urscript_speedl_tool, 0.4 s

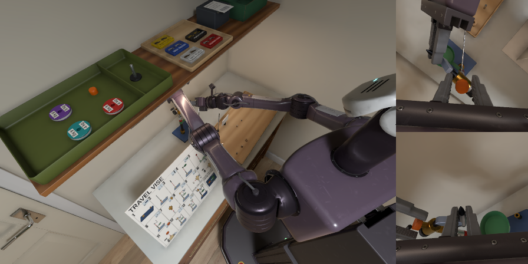R -89 771 750, -89 35 30, 46 71 53, 12. L -131 720 693, 20 98 -2, -9 0 -100, 33. Base. Camera 988, -4 81 58, 100 5 0

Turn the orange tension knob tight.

speedl(in_tool([0.000, 0.000, 0.000, 0.00, 0.00, 0.00]), a=5) # right
rq_move(254) # right
speedl(in_tool([-0.001, -0.004, 0.001, 0.10, 0.00, -0.52]), a=5) # left
rq_move(178) # left
set_base([0.000, 0.000, 0.000])
